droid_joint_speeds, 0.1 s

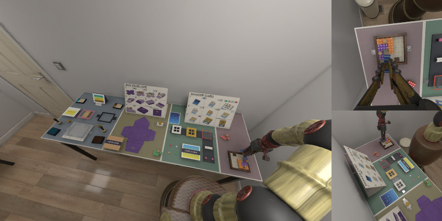R joints 42 8 45 93 1 34 -40, 404 -337 98, 1 0 -100, 6 100 0, 11. Torso joints 300. Base. Camera 50 201 926, 61 11 -78, 18 -98 0

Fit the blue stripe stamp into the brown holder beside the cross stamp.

[0.02, 0.11, 0.12, -0.02, 0.02, -0.25, -0.21, 1.00, 0.000, 0.000, 0.000, 0.00]
